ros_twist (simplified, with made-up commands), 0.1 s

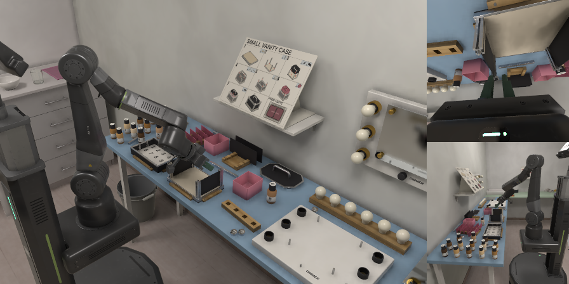R 411 -258 121, 67 -7 -74, 11 99 0, 18. Base. Camera -386 -1127 908, 60 63 -50, 73 -69 0

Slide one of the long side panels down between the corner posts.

twist: {linear: {x: 0.041, y: 0.071, z: -0.017}, angular: {x: 0.11, y: 0.36, z: -0.58}}
gripper: {position: 0.018}
cmd_vel: {linear: {x: 0.000, y: 0.000}, angular: {z: 0.00}}
